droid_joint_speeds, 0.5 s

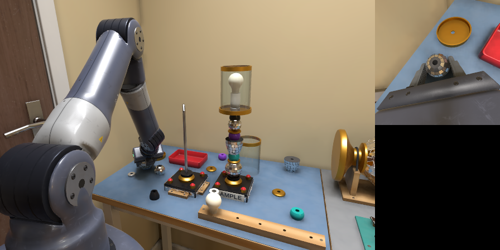R joints -15 58 93 111 26 40, 580 234 30, 46 54 -71, 77 -64 0, 55. Torso joints 461. Base. Camera -122 -348 458, 84 45 -29, 46 -89 -4

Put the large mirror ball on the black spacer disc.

[0.11, -0.35, 0.20, -0.49, 0.05, 0.39, 0.55, 0.000, 0.000, 0.000, 0.000]
